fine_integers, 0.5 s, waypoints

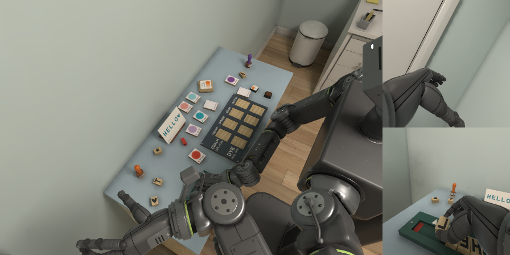R 371 203 910, 12 58 -80, 98 3 17, 16, tips 13 19 104, 14 58 105, 5 37 53, -8 35 48, -18 34 43. L 407 456 1394, 96 16 -23, 11 -97 -20, 81, tips 13 10 103, 18 -89 104, 3 -89 105, -11 -90 102, -24 -88 86. Base. Camera 219 455 1828, 31 -44 -84, -84 -54 -3
37108,20291,90951,-18305,-20049,-7685,1622,1251,1868,10427,1359,5761,10514,534,3740,5276,-803,3505,4775,-1806,3408,4329,40674,45581,139361,-23027,558,-17830,8060,1263,1030,10332,1775,-8899,10427,334,-8948,10526,-1057,-9013,10209,-2365,-8789,8573,0,0,0

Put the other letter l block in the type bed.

37058,20234,90384,-18441,-19867,-7594,83,1454,3758,9908,1525,4028,9982,534,3742,5267,-900,3597,4682,-1804,3500,4236,40658,45568,139370,-23014,568,-17828,8060,1263,1028,10332,1776,-8898,10428,334,-8947,10526,-1057,-9014,10208,-2365,-8789,8573,-1,7,0
